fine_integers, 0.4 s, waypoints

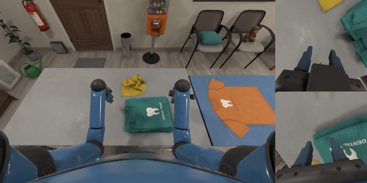R 503 -255 947, 23 -10 -97, -95 19 -25, 47. L 504 208 939, 21 0 -98, -63 -76 -14, 47. Base. Head 0 56. Camera 101 0 1631, 56 0 -83, 0 -100 0
50321,-25465,94717,-18890,23292,-3383,4725,50356,20812,93930,-28636,10507,-3023,4731,0,0,0,4,9769

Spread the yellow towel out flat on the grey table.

53884,-22040,94937,-22043,20800,-3986,4425,52988,19275,94366,-27571,12718,-2894,4431,-5,-2,2,-15,9782
